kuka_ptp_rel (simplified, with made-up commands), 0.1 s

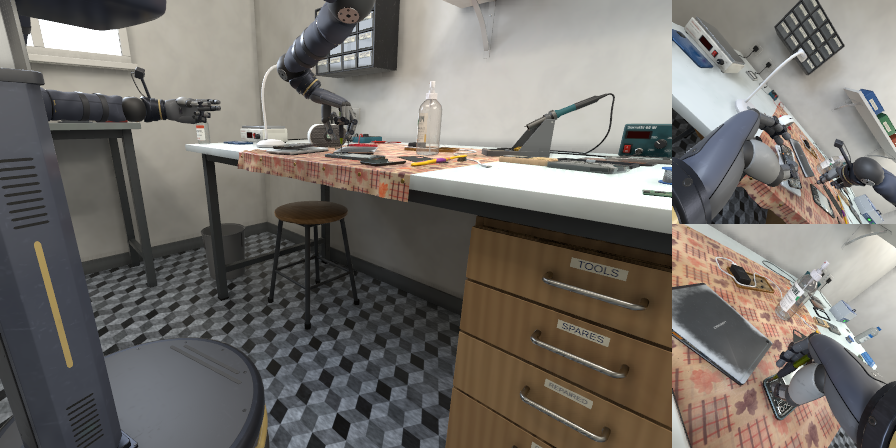R joints 68 19 -96 81 34 -102 127, 586 -163 818, 8 -14 -99, 49 -86 16, 23, tips 15 28 125, 23 66 125, 6 66 126, -10 40 66, -21 39 59. L joints -17 27 7 103 120 -36 -3, 470 230 905, 29 -96 0, -96 -29 0, 35, tips 15 -22 124, 24 -72 125, 6 -72 125, -10 -40 66, -22 -39 59. Torso joints 703. Base. Camera -283 -670 856, 82 49 -29, 52 -86 0

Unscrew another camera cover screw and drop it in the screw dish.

R: GRIP(23.2)
L: GRIP(34.6)
